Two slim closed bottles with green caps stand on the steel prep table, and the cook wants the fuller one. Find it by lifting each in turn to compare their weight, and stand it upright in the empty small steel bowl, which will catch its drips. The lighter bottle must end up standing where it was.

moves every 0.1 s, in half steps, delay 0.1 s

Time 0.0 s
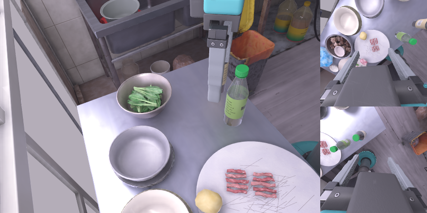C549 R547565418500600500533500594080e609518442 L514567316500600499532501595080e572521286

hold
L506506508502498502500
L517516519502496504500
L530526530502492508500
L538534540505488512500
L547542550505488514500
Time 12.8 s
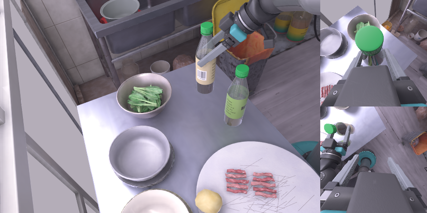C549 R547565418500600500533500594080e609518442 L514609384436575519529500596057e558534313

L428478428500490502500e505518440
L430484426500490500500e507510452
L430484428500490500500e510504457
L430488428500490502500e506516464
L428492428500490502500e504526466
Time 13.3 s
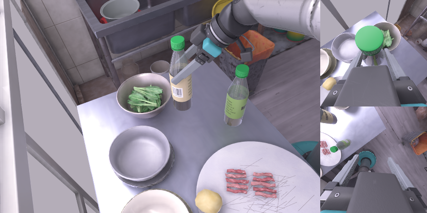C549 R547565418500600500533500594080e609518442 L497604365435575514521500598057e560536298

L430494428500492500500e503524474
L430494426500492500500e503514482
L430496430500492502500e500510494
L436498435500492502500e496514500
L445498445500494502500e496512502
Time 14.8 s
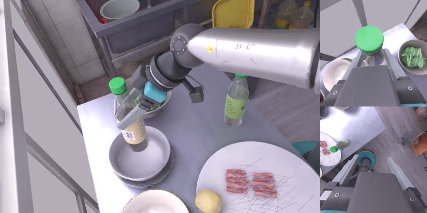C549 R547565418500600500533500594080e609518442 L465603332433574505508500600057e560544293

L500538500
L502552500
L502554500
L500548500
L500538500e495516510
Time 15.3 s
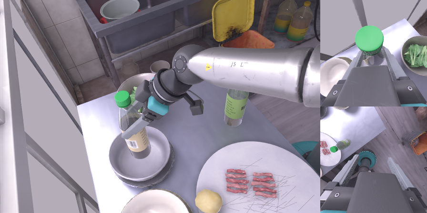C549 R547565418500600500533500594080e609518442 L465614332433574505508500600057e559550294

L502526500e494510508
L502516500e498504504
L502510500
L500506498
hold
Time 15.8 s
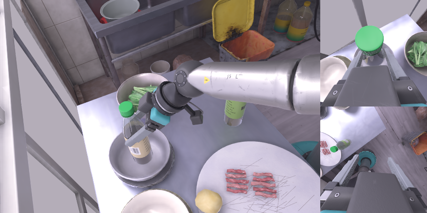C549 R547565418500600500533500594080e609518442 L465622332433574505508500600057e558553296

hold
hold
hold
L502500502
L502502502
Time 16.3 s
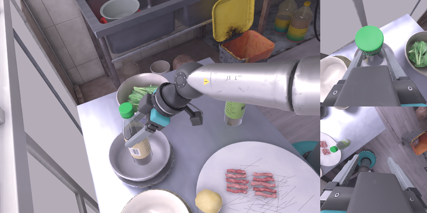C549 R547565418500600500533500594080e609518442 L465622332434575505508500600057e558553296

L500502500
hold
hold
L500504500502500500523
hold
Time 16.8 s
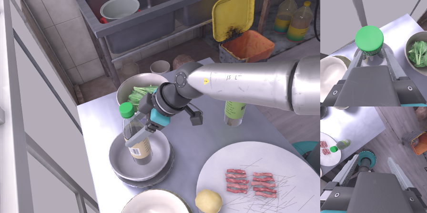C549 R547565418500600500533500594080e609518442 L465622332433574505508500600057e558553296

hold
hold
L504500500
L518496497
L534490496
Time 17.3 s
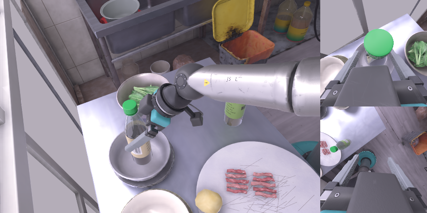C549 R547565418500600500533500594080e609518442 L465623332433574506508500600080e558553296

L550484495500500498500e518490455
L560478495e523492447
L566468492e527488444
L568464492498500500500e529478450
L564464495e530482454
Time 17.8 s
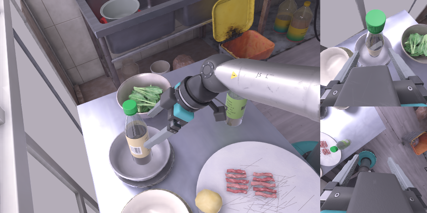C549 R547565418500600500533500594080e609518442 L479617331434575506508499600080e564550283

L558466495e526488463
L544470496
L530478496
L516486499
hold
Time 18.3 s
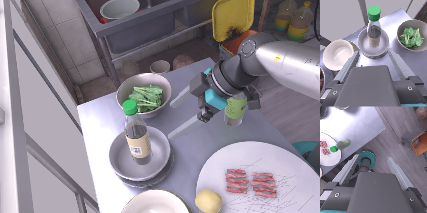C549 R547565418500600500533500594080e609518442 L493608330433574505508500600080e570547274

hold
hold
hold
hold
hold
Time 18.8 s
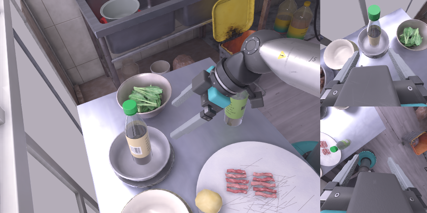C549 R547565418500600500533500594080e609518442 L494608329434575505508500600080e571546273

hold
hold
hold
hold
hold
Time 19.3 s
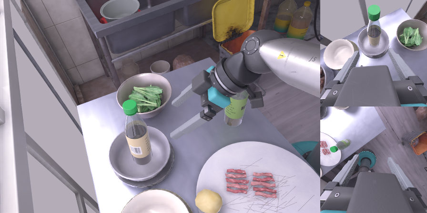C549 R547565418500600500533500594080e609518442 L494608329434575505508500600080e571546273

done
